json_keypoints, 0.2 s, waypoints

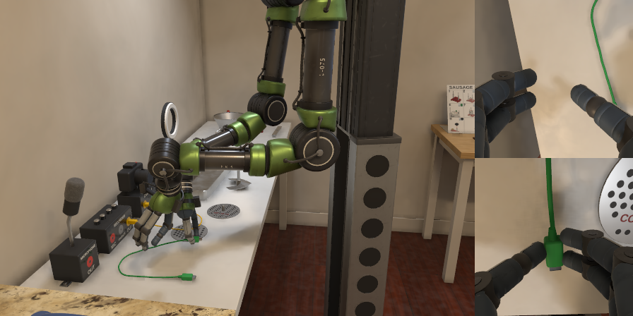R 393 30 50, -12 -9 -99, 0 -100 9, 11, tips 0 -14 145, 12 14 147, -12 14 146. L 483 205 141, 43 15 -89, -48 -80 -37, 31, tips 0 24 145, 12 -24 147, -12 -23 146. Base. Camera 284 1101 653, -3 -95 -32, -100 4 -3
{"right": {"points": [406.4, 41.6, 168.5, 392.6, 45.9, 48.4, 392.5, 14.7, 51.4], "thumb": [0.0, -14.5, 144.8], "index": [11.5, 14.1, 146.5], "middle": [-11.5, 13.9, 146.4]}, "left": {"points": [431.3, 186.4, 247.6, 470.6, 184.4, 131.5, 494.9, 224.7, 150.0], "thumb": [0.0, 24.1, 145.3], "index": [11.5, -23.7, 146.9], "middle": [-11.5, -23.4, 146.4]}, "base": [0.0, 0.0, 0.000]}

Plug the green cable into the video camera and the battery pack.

{"right": {"points": [418.7, 16.5, 175.2, 404.6, 2.0, 56.5, 408.8, -17.3, 60.0], "thumb": [0.0, 0.7, 138.7], "index": [11.5, 1.1, 141.6], "middle": [-11.5, 1.0, 141.5]}, "left": {"points": [417.1, 178.5, 246.6, 437.3, 167.2, 126.2, 453.5, 214.1, 135.1], "thumb": [0.0, 24.6, 144.8], "index": [11.5, -23.6, 147.0], "middle": [-11.5, -22.9, 146.3]}, "base": [0.0, -0.2, 0.000]}
